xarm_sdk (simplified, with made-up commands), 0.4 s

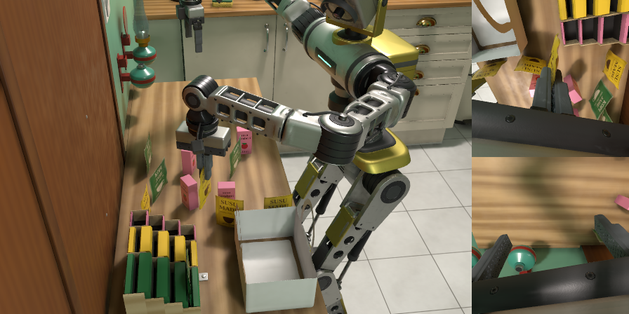R 380 -349 308, 0 0 -100, 0 100 0, 110. L 503 202 227, -1 0 -100, 81 -58 0, 2. Base. Camera 732 1103 949, -26 -77 -59, -95 32 0
right.set_servo_cartesian([380.0, -349.4, 307.9, -179.9, -0.1, 180.0])
right.set_gripper_position(850)
left.set_servo_cartesian([502.6, 201.8, 226.9, -179.8, 0.3, 54.4])
left.set_gripper_position(15)
base.move(0.0, 0.0, 0.0)

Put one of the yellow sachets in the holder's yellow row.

right.set_servo_cartesian([380.0, -349.6, 307.8, -179.9, -0.1, 180.0])
left.set_servo_cartesian([563.5, 268.7, 181.7, -179.9, 0.1, 76.3])
left.set_gripper_position(24)
base.move(-0.2, 0.0, 0.0)
